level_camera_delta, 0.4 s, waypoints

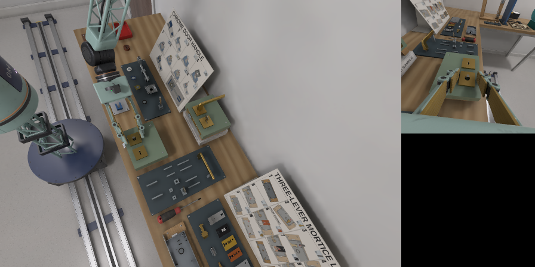R -184 797 323, 34 64 -69, -90 0 -44, 58. Base. Camera 891, 13 91 40, 99 -14 0

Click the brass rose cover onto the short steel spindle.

R500502500500500500460 B500500500
